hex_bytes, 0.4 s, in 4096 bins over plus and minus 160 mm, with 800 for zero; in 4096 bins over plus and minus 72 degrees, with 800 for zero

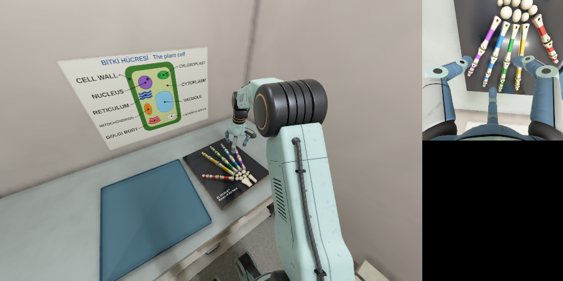R 128 516 582, 0 100 0, -98 0 -20, 81, tips 0 -48 147, 42 24 147, -42 25 147. Base. Camera 646, 0 64 77, 100 0 0

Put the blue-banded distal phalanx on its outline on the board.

done
